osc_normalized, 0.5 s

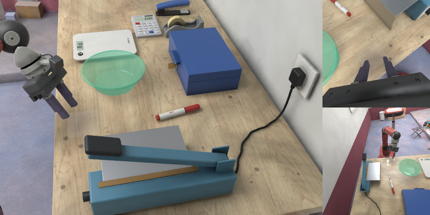R 540 68 843, 42 -26 -87, -43 -90 7, 40. Camera 639 -589 1443, 17 70 -69, 98 -21 2

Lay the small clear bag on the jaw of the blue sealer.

[0.027, -0.006, 0.018, 0.085, 0.086, 0.485, 0.27]
